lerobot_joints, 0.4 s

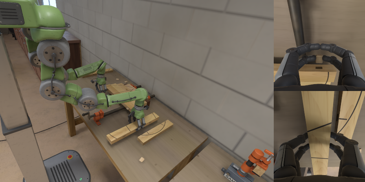R joints 18 -9 54 51 140 118 -147, 484 -330 70, 0 0 -100, -1 -100 0, 53, tips 18 -34 146, 18 34 146, -18 34 146, -18 -34 146. L joints -5 -2 28 77 134 129 49, 486 161 66, 0 0 -100, 0 100 0, 0, tips 18 8 130, 18 -5 130, -18 -16 131, -18 16 131. Torso joints 803. Base. Camera -70 -861 807, 60 61 -52, 76 -64 13
{"right_j1.pos": 18.2, "right_j2.pos": -9.4, "right_j3.pos": 54.0, "right_j4.pos": 50.9, "right_j5.pos": 140.5, "right_j6.pos": 117.6, "right_j7.pos": -147.3, "right_grip.pos": 42, "right_thumb_x.pos": 18.4, "right_thumb_y.pos": -34.4, "right_thumb_z.pos": 146.3, "right_index_x.pos": 18.4, "right_index_y.pos": 34.1, "right_index_z.pos": 146.4, "right_middle_x.pos": -18.4, "right_middle_y.pos": 34.1, "right_middle_z.pos": 146.2, "right_ring_x.pos": -18.4, "right_ring_y.pos": -34.3, "right_ring_z.pos": 146.5, "left_j1.pos": -5.1, "left_j2.pos": -2.0, "left_j3.pos": 27.8, "left_j4.pos": 77.0, "left_j5.pos": 133.6, "left_j6.pos": 129.1, "left_j7.pos": 48.7, "left_grip.pos": 0, "left_thumb_x.pos": 18.4, "left_thumb_y.pos": 8.0, "left_thumb_z.pos": 130.0, "left_index_x.pos": 18.4, "left_index_y.pos": -5.2, "left_index_z.pos": 130.0, "left_middle_x.pos": -18.4, "left_middle_y.pos": -16.0, "left_middle_z.pos": 131.4, "left_ring_x.pos": -18.4, "left_ring_y.pos": 15.9, "left_ring_z.pos": 131.4, "t1.pos": 803.1, "forward.pos": 0.0, "left.pos": 0.0, "turn_left.pos": 0.0}

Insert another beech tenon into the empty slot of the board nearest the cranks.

{"right_j1.pos": 18.1, "right_j2.pos": -9.5, "right_j3.pos": 54.3, "right_j4.pos": 51.0, "right_j5.pos": 140.3, "right_j6.pos": 117.9, "right_j7.pos": -147.5, "right_grip.pos": 30, "right_thumb_x.pos": 18.4, "right_thumb_y.pos": -20.4, "right_thumb_z.pos": 143.3, "right_index_x.pos": 18.4, "right_index_y.pos": 13.2, "right_index_z.pos": 141.4, "right_middle_x.pos": -18.4, "right_middle_y.pos": 13.2, "right_middle_z.pos": 141.2, "right_ring_x.pos": -18.4, "right_ring_y.pos": -13.4, "right_ring_z.pos": 141.5, "left_j1.pos": -4.8, "left_j2.pos": 2.6, "left_j3.pos": 26.1, "left_j4.pos": 73.2, "left_j5.pos": 134.6, "left_j6.pos": 127.4, "left_j7.pos": 49.4, "left_grip.pos": 0, "left_thumb_x.pos": 18.4, "left_thumb_y.pos": 7.5, "left_thumb_z.pos": 130.0, "left_index_x.pos": 18.4, "left_index_y.pos": -3.0, "left_index_z.pos": 128.7, "left_middle_x.pos": -18.4, "left_middle_y.pos": -11.0, "left_middle_z.pos": 128.7, "left_ring_x.pos": -18.4, "left_ring_y.pos": 10.9, "left_ring_z.pos": 128.7, "t1.pos": 803.3, "forward.pos": 0.0, "left.pos": 0.1, "turn_left.pos": 0.0}
